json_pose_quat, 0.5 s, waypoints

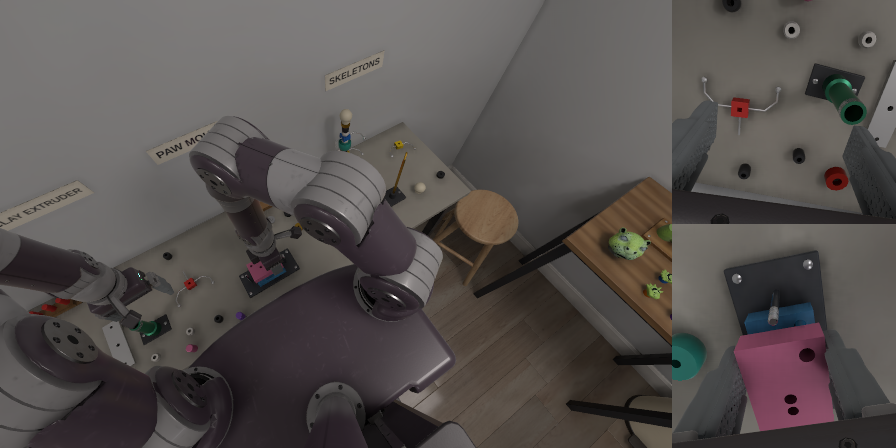R 331 -26 71, 0 0 -100, -100 0 0, 56. L 349 268 191, 0 1 -100, -8 100 1, 94. Base. Camera -4 -31 889, 37 -23 -90, -53 -85 0
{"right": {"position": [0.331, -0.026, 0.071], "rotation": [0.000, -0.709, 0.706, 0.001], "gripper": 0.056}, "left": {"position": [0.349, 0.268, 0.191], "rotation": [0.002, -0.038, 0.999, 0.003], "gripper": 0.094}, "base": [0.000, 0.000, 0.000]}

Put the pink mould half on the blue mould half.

{"right": {"position": [0.331, -0.025, 0.057], "rotation": [0.002, -0.709, 0.705, 0.002], "gripper": 0.046}, "left": {"position": [0.349, 0.267, 0.191]}}
